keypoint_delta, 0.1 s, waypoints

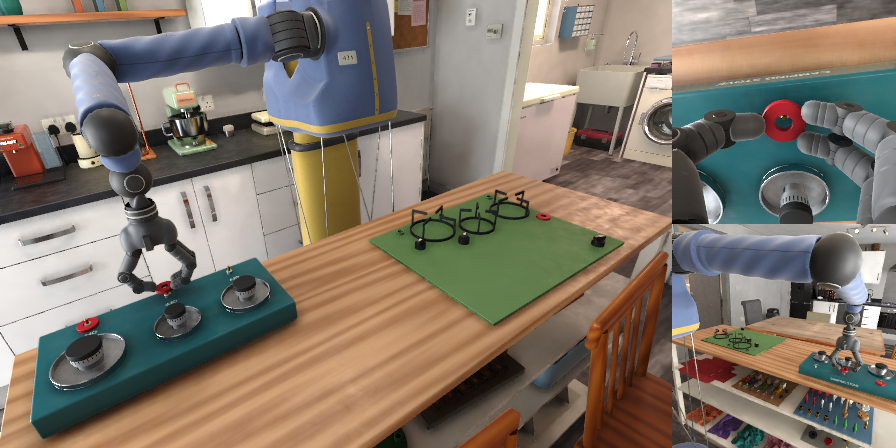R -431 502 691, -2 100 -2, 92 3 39, 29, tips 0 -28 159, 15 24 161, -15 23 161. Base. Camera 584, -3 47 88, 100 7 0

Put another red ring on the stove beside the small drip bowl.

R500510500513500505487500495t500507497i500494497m500494498 B500501500
